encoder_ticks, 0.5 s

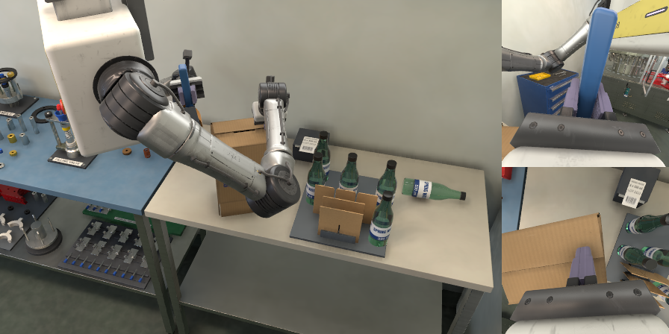R joints 42 15 -66 101 49 -76 -7, 446 72 1174, 11 46 -88, 97 -22 0, 0. L joints -20 21 -5 131 121 -81 -77, 219 112 1308, -22 -94 26, -98 21 -5, 22. Torso joints 677. Base. Camera -27 -1029 2039, 27 71 -66, 93 -37 -3
2529,2217,1300,3197,2601,1188,1969,0,1822,2288,1987,3540,3429,1131,1170,22,677,0,0,2048

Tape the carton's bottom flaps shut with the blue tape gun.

2525,2217,1297,3195,2599,1189,1970,0,1901,2304,1980,3586,3430,1209,1334,0,677,0,0,2048
